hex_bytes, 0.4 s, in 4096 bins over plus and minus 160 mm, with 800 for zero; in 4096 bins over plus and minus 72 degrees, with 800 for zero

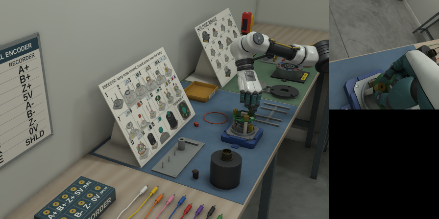R 314 686 1328, 0 100 0, 18 0 -98, 5, tips 15 33 125, 15 62 125, 7 44 74, -10 40 66, -21 39 60. Base. Camera 797, 0 46 89, 100 0 0

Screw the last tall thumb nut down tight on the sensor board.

7FB7FD8048057FCA88FFF8138A97BF8227627BF8028047CC8017FD7C680F8027CE800800800
